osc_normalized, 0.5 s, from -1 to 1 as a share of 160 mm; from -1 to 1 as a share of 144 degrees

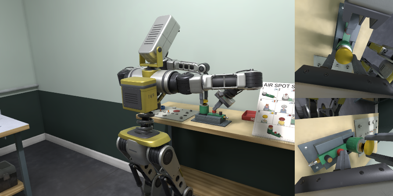R 389 -195 85, -3 65 -76, -6 76 65, 0. L 386 -120 125, 0 0 -100, -100 -6 0, 48. Base. Camera -975 -908 536, 71 67 -23, 67 -74 -6

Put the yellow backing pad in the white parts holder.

[0.000, 0.000, 0.000, 0.001, 0.001, 0.000, 1.00, 0.000, 0.002, 0.046, 0.000, 0.000, 0.000, 0.28, 0.000, 0.000, 0.000]
